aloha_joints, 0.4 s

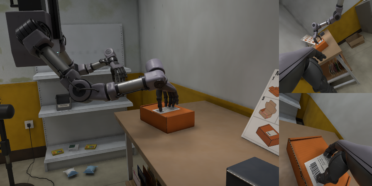R joints 35 22 66 -128 82 122, 608 -265 90, 2 2 -100, 64 77 3, 60, tips 15 9 125, 24 84 126, 5 85 125, -14 85 122, -36 85 110. L joints 8 45 104 -92 83 122, 411 255 154, 6 -16 -98, -30 94 -17, 96, tips 15 12 123, 26 -104 125, 5 -106 125, -16 -106 122, -40 -102 103. Torso joints 482. Base. Camera 346 -1309 387, 14 97 -21, 99 -15 -5
[0.134, 0.782, 1.813, -1.614, 1.443, 2.126, 1.00, 0.015, 0.012, 0.123, 0.026, -0.104, 0.125, 0.005, -0.106, 0.125, -0.016, -0.106, 0.122, -0.040, -0.102, 0.103, 0.603, 0.392, 1.160, -2.238, 1.423, 2.131, 0.63, 0.015, 0.009, 0.125, 0.024, 0.084, 0.126, 0.005, 0.085, 0.125, -0.014, 0.085, 0.122, -0.036, 0.085, 0.110, 0.482, 0.000, 0.000, 0.000]

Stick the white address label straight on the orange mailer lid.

[0.128, 0.784, 1.817, -1.612, 1.440, 2.128, 1.00, 0.015, 0.012, 0.123, 0.026, -0.105, 0.125, 0.005, -0.106, 0.125, -0.016, -0.106, 0.122, -0.039, -0.102, 0.103, 0.677, 0.356, 1.091, -2.304, 1.441, 2.127, 0.63, 0.015, 0.009, 0.125, 0.024, 0.084, 0.126, 0.005, 0.085, 0.126, -0.014, 0.085, 0.122, -0.036, 0.085, 0.110, 0.482, 0.000, 0.000, 0.000]
